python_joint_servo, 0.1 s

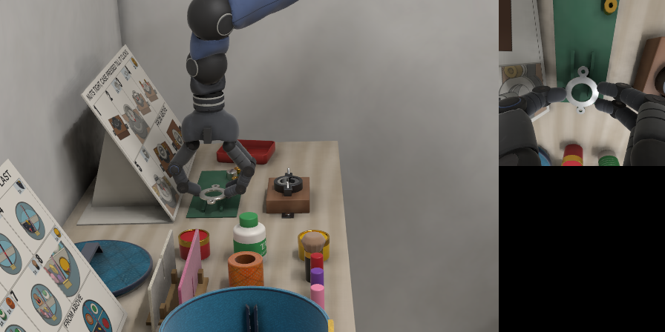R joints 107 35 -119 88 -71 13 -44, 866 -275 835, 1 0 -100, -99 -11 -1, 47, tips 0 -36 160, 15 33 160, -15 33 160. Torso joints 585. Base. Camera 495 1182 1459, 19 -92 -36, -98 -18 -5
arm.servo_j([1.871, 0.614, -2.071, 1.538, -1.245, 0.235, -0.774])
arm.gripper.move(0.047)
arm.move_thumb(0.000, -0.036, 0.160)
arm.move_index(0.015, 0.033, 0.160)
arm.move_middle(-0.015, 0.033, 0.160)
torso.move(0.585)
base.move(0.000, 0.000, 0.000)

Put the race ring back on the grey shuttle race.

arm.servo_j([1.919, 0.660, -2.069, 1.634, -1.233, 0.181, -0.726])
arm.gripper.move(0.032)
arm.move_thumb(0.000, -0.031, 0.158)
arm.move_index(0.015, 0.028, 0.158)
arm.move_middle(-0.015, 0.028, 0.159)
